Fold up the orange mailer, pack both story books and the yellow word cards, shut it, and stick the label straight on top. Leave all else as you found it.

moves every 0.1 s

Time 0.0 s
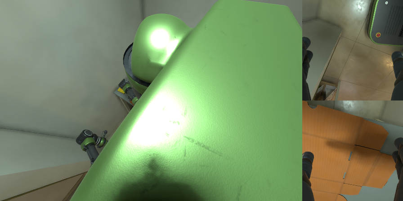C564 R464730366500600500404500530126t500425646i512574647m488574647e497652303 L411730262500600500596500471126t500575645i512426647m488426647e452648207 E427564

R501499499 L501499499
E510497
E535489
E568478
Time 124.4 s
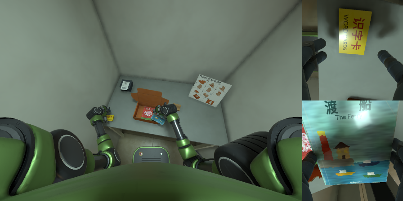C560 R520709332507600505586496449115t500433646i512565647m488565647e560655238 L402723335500600500507500600085t500551646i512450647m488449647e447655245 E500560

R435503524495487507500
R441505526496481505500
R451506525497477503500
R466505519499480501500
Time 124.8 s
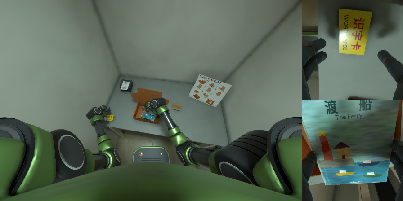C560 R499711340501600500594499467115t500433646i512565647m488565647e552654256 L402723335500600500507500600085t500551646i512450647m488449647e447655245 E500560

R483502510500487501500
hold
R500499500
hold
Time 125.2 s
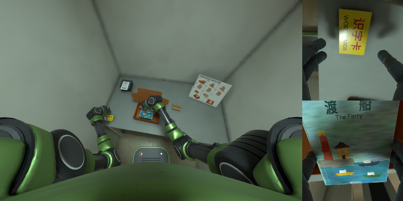C560 R494712343500600500598500478115t500433646i512565647m488565647e549653261 L402723335500600500507500600085t500551646i512450647m488449647e447655245 E500560

hold
R501506501
R501513501
R501519501
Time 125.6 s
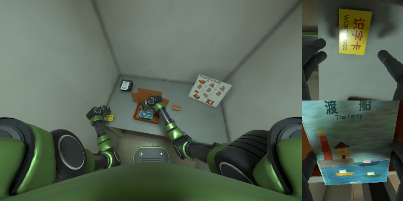C560 R494714343500600500598500478115t500433646i512565647m488565647e549653262 L402723335500600500507500600085t500551646i512450647m488449647e447655245 E500560

R501522500
R502527499
R502530499
R501527499
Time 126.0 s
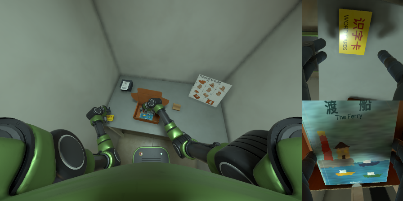C560 R494723344500600500598500478115t500433646i512565647m488565647e549652263 L402723335500600500507500600085t500551646i512450647m488449647e447655245 E500560

R500522500
R501518501
R502516502
R502513502
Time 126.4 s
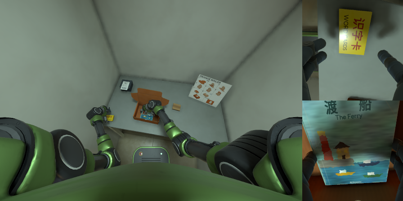C560 R494731344500600500598500478115t500433646i512565647m488565647e548652265 L402723335500600500507500600085t500551646i512450647m488449647e447655245 E500560

R501509501
R500505500
hold
hold
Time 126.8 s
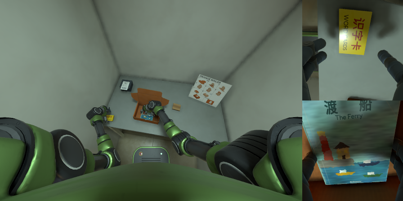C560 R494734345500600500598500478115t500433646i512565647m488565647e547651267 L402723335500600500507500600085t500551646i512450647m488449647e447655245 E500560

hold
Rt500507501i500494501m500494501
Rt500501500i500500501m500500501
Rt500498500i500502500m500502500
Rt500497500i500503500m500503500
Rt500496501i500503500m500503500
Rt500496500i500505500m500505500
Rt500496500i500505500m500505500
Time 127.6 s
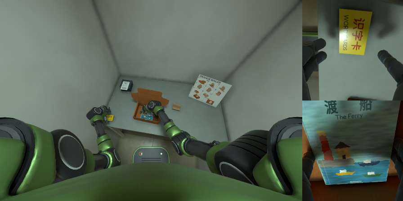C560 R494734345500600500598500478126t500428646i512571647m488571647e547651267 L402723335500600500507500600085t500551646i512450647m488449647e447655245 E500560

hold
R501494499
R501485499
R501474498
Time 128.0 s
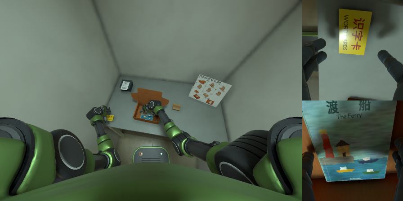C560 R494731345500600500598500478126t500425646i512574647m488574647e548652266 L402723335500600500507500600085t500551646i512450647m488449647e447655245 E500560

R500467495
R500458492 L500501499
R501449489 L499503500
R509449487501500499500 L499507500
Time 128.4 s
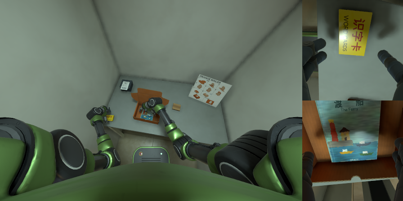C560 R494715342500600501598500478126t500425646i512574647m488574647e549653261 L402724335500600500507500600085t500551646i512450647m488449647e447655246 E500560

R524459484502500499500 L499511500
R540474482503500499500 L500515499
R554487481505500499500 L501516499
R562495480506500498500 L501516499
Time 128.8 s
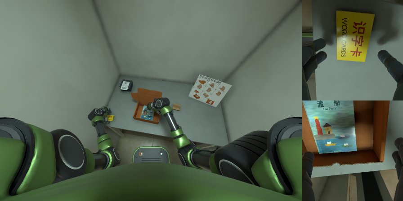C560 R509706336501600506598500478126t500425646i512574647m488574647e555655251 L402730336501600500507500600085t500551646i512450647m488449647e446655247 E500560

R566498479506500498500 L501515499
R566498479506500498500 L501513499
R565499480506500498500 L501511499
R560499481506500498500 L500508499
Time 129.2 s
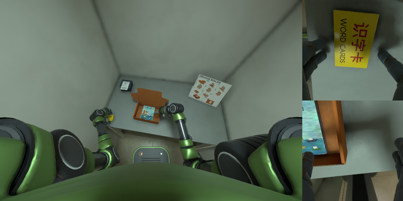C560 R532706330502599513598501478126t500425646i512574647m488574647e560655235 L402735336501600500507500600085t500551646i512450647m488449647e445655248 E500560

R552499484505500498500 L500506499
R537499488
R520500493
R508500497 L500500500
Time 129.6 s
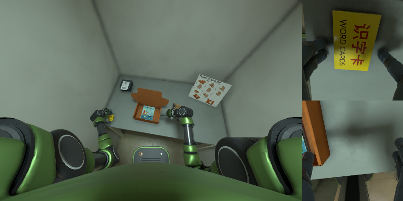C560 R543705326503599517598500478126t500425646i512574647m488574647e558653227 L402736336500600500507500600085t500551646i512450647m488449647e445655249 E500560

hold
hold
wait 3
L501499498
hold
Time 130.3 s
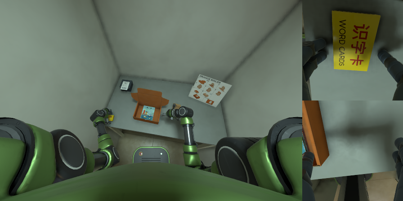C560 R544706326504599517598500478126t500425646i512574647m488574647e558653227 L402736336500600500507500600085t500551646i512450647m488449647e445655248 E500560

hold
hold
Lt500496500i500504500m500504500
Lt500488500i500511500m500511500
Li500511500m500511500
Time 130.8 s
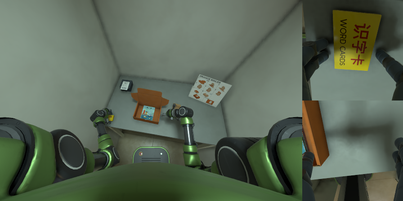C560 R544706326504599516598500478126t500425646i512574647m488574647e558653227 L402736335500600500507500600072t500545646i512455647m488455647e445655248 E500560

Lt500488500i500512500m500512500
Lt500488500i500512500m500512500
Lt500489500i500512500m500512500
Lt500497499i500502499m500502499
Lt500494498i500504499m500504499
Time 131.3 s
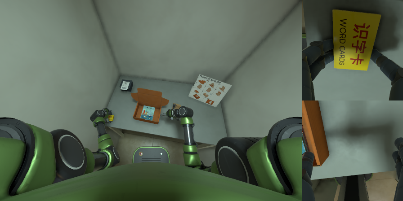C560 R544706326504599516598500478126t500425646i512574647m488574647e558653227 L402736335500600500507500600054t500536646i512464647m488464647e445655248 E500560

Lt500490497i500507498m500507498
Lt500489498
R500499499501500500500 Lt500489498i500510499m500510499
hold
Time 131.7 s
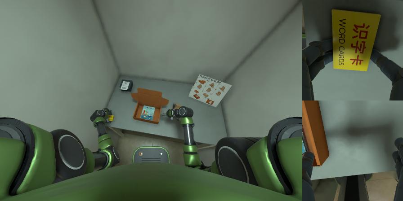C560 R544706326504599517598500478126t500425646i512574647m488574647e558653227 L402736335500600500507500600053t500535645i512464646m488464647e445655248 E500560

hold
L500496499
L500493500
L500488500
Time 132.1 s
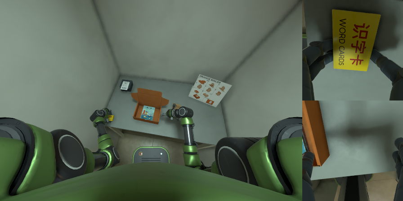C560 R544705326504598517598500478126t500425646i512574647m488574647e558653226 L402735335500600500507500600053t500535645i512464647m488464647e445655248 E500560

L500483499
L501473499
L501466499
L501473499
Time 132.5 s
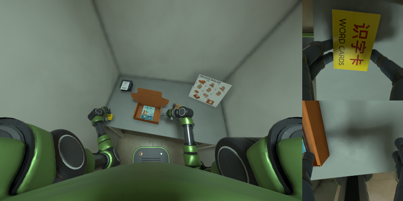C560 R544705326504598517598500478126t500425646i512574647m488574647e558653226 L402727336500600500507500600053t500535645i512464647m488464647e446655246 E500560

L500485499
hold
hold
hold
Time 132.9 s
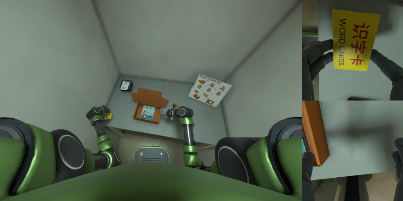C560 R544705326504598517598500478126t500425646i512574647m488574647e558653226 L402723336500600500507500600053t500535645i512464647m488464647e446655246 E500560

L511495500500507500500
L523490501500515500500
L537484502500524500500
L546480502500530500500
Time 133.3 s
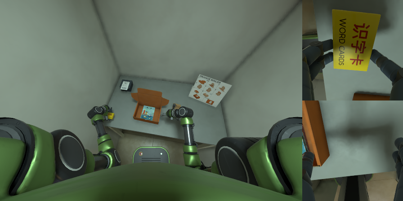C560 R544705326504598517598500478126t500425646i512574647m488574647e558653226 L409720336500600500522500598053t500535645i512464647m488464647e447655245 E500560

L551478503501533500500
L552478503500534500500
L552478504500534499500
L552478504500534499500
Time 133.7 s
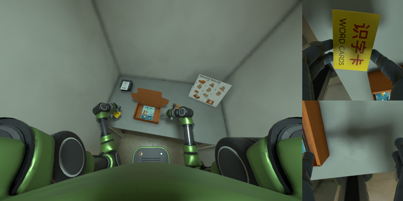C560 R544705326504598517598500478126t500425646i512574647m488574647e558653226 L426713337499600500559501581053t500535645i512464647m488464647e448655243 E500560

L553481504500535499500
L554485503500535499500
L555491504500535499500
L556496504500535499500
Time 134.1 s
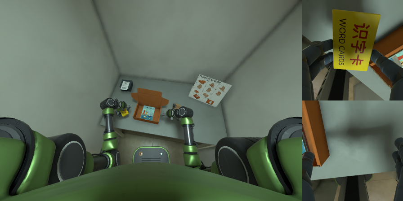C560 R544705326504598517598500478126t500425646i512574647m488574647e558653226 L445708339499600500587500549053t500535645i512464647m488464647e447655245 E500560

L556500504500534499500
L557501504500534499500
L557502503500534499500
L557503504500534499500
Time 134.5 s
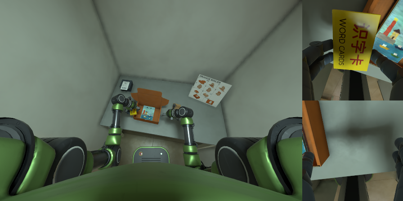C560 R544705326504598517598500478126t500425646i512574647m488574647e558653226 L465708340499600500600501509053t500535645i512464647m488464647e448655252 E500560

L558505503500529499500
L559507501499523499500
L554508498499514499500
L545508497
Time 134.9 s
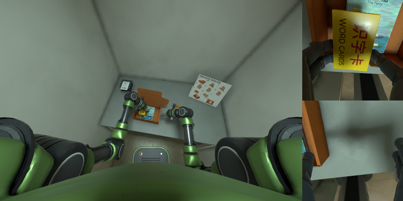C560 R544706326504598517598500478126t500425646i512574647m488574647e558653226 L486711341500600500598500479053t500535645i512464647m488464647e451653260 E500560

L528506497
hold
hold
hold
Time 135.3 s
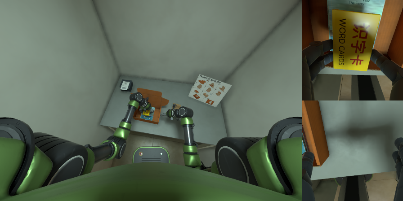C560 R544705326504598517598500478126t500425646i512574647m488574647e557653226 L493712341500600500597500477053t500535645i512464647m488464647e452653262 E500560

hold
hold
L500506499
L500513499
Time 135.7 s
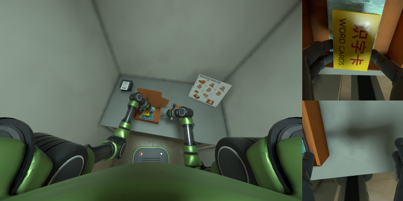C560 R544705326504598517598500478126t500425646i512574647m488574647e558653226 L493713341500600500597499478053t500535645i512464647m488464647e452653262 E500560

L500519499
L499522499501500500500
L499525499
L500526499
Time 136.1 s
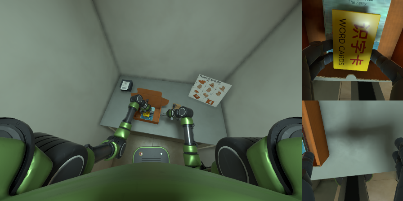C560 R544705326504598517598500478126t500425646i512574647m488574647e558653226 L493721341500600500597500478053t500535645i512464647m488464647e452653262 E500560

L500523499
L500519500
L500514500
L500510499
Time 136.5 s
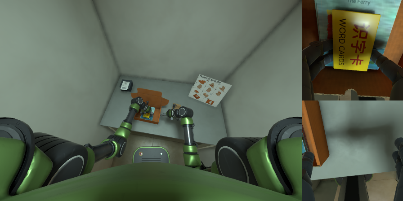C560 R544705326504598517598500478126t500425646i512574647m488574647e558653226 L493728341500600500597500478053t500535645i512464647m488464647e453653264 E500560

hold
hold
hold
L499500499t500492499i500507499m500507499
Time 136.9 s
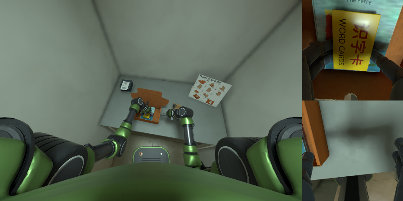C560 R544705326504598517598500478126t500425646i512574647m488574647e558653226 L493730341500600500597500478053t500535645i512464647m488464647e453653264 E500560

Lt500497500i500502500m500502500
Lt500501500i500499500m500499500
Lt500502500i500498500m500498500
Lt500503500i500496500m500496500
